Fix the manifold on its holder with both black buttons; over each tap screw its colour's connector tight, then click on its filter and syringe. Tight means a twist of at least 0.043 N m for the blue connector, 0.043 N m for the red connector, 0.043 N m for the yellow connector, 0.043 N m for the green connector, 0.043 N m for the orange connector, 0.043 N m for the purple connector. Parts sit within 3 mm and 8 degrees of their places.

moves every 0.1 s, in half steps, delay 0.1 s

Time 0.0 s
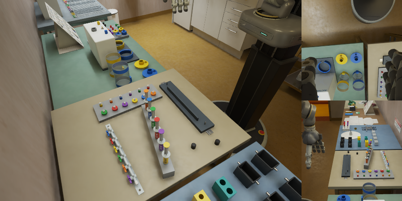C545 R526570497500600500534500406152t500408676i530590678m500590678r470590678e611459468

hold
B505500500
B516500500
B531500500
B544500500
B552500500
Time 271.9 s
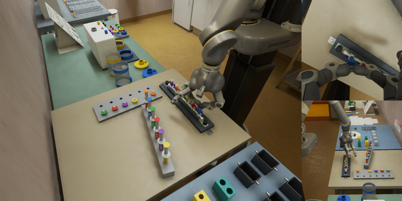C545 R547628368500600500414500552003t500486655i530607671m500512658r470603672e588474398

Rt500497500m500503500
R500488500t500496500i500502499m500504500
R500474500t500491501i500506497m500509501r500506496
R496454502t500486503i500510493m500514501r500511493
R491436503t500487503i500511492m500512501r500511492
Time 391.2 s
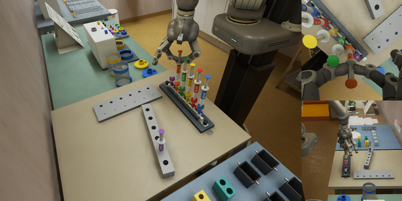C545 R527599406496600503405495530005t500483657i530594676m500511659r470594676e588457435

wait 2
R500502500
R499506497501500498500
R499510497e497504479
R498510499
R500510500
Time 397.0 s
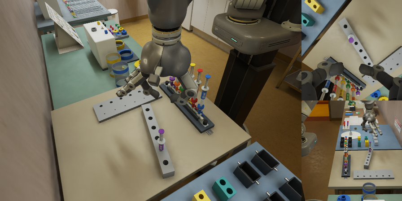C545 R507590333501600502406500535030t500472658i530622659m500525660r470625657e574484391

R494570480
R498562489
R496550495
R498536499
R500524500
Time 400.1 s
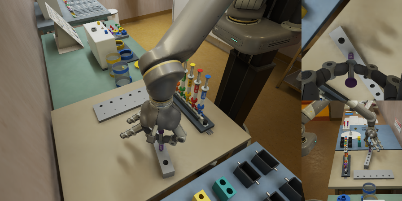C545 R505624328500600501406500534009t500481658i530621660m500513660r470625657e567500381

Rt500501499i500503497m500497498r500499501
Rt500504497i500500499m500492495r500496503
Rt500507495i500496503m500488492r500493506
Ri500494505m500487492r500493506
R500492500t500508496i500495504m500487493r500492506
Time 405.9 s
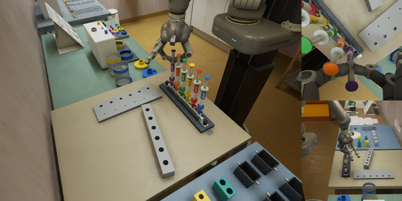C545 R521604414497600504403496526004t500483655i530606671m500511658r470595676e583459431

hold
hold
R502500504t500507498m500488495
R502496504500502500500t500505499m500490496
R502494501499512502500m500492497
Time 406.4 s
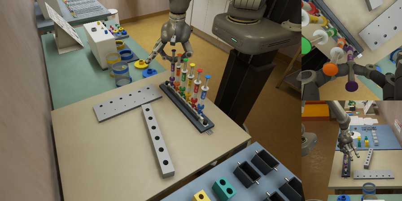C545 R522604415497600504404496526004t500483656i530606671m500511659r470595676e584459432

R500494500499520502500t500504499m500493497
R500496500500514500500
Rt500504498m500494496
Rm500494497
Rt500503498
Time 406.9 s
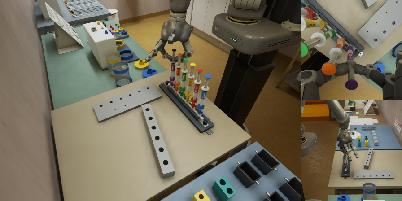C545 R522603415497600504407495535006t500483658i530606671m500512660r470595676e584458432

Rm500496498
R500498500500502500500t500501499i500501500m500498499
R500496500t500499500m500501500
R500496500500502500500t500498500m500502500
R500494500t500497500i500500501m500503499
R500482500t500495500i500498502m500504499
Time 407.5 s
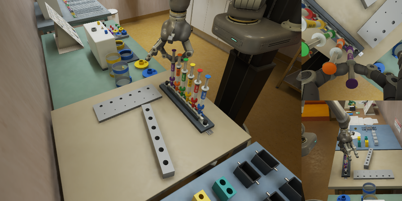C545 R522603415497600504407495537009t500481658i530607671m500514661r470595676e584458432

R500466500t500489500i500508494m500513500r500514493
R502446501t500482503i500508494m500520501r500520489
R500426500t500481509i500514490m500522509r500520488
R496406499t500487508i500512491r500516489
R491394496t500493505i500510491m500508506r500511491
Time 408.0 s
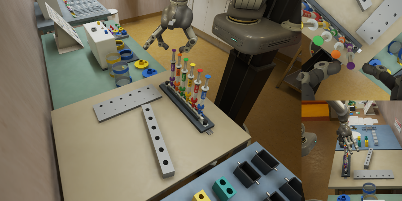C545 R521585414496600503407495537054t500461664i530618663m500538667r470617663e593454447

R477396487i500506495r500507494
R461410479499500497500i500504496
R444444468498498496500r500502498
R435478464498498496500
R440500468498498496500t500500499i500505496
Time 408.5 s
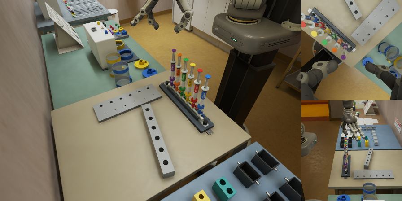C545 R512565409497600502407497536059t500458667i530621660m500540669r470624658e594454450

R452508475498500496500t500499500i500503497
R469512485i500503497
R482514491
R492510497
hold
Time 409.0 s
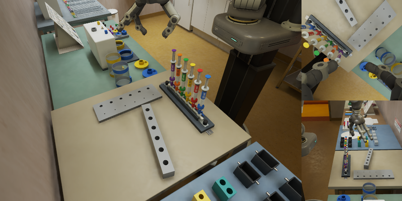C545 R502568404500600501407500536059t500457667i530625657m500540669r470624657e586457436

hold
hold
hold
hold
hold
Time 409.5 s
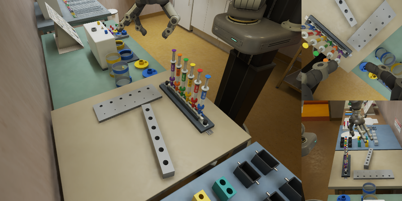C545 R502568404500600501407499536059t500457667i530625657m500540669r470624657e586457436

hold
hold
hold
hold
hold
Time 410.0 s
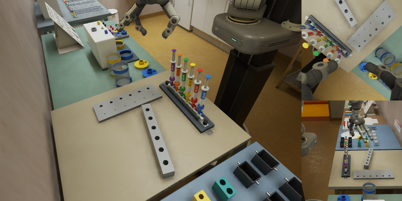C545 R502568404500600501407499536059t500457667i530625657m500540669r470624657e586457436

done
